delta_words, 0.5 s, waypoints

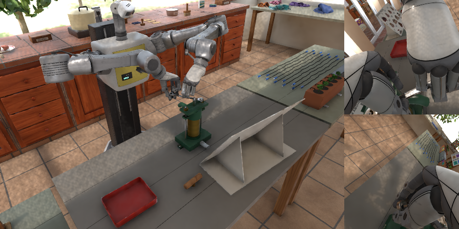R -18 564 967, 12 99 -12, 68 0 73, 5, tips 17 40 134, 25 60 135, 7 61 136, -11 44 71. L 50 545 941, -19 98 5, 38 3 92, 9, tips 17 -33 122, 18 -69 124, 7 -47 80, -11 -43 71. Base. Camera 765, -2 57 82, 100 3 0

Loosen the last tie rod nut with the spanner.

R left 2 up 1 away 3 tipaway 0 close 1t500500501i500501500m500500500r500500500 L left 2 down 9 away 1 cw 1 close 1t500500500i500501500m500500500r500500500 B500500500
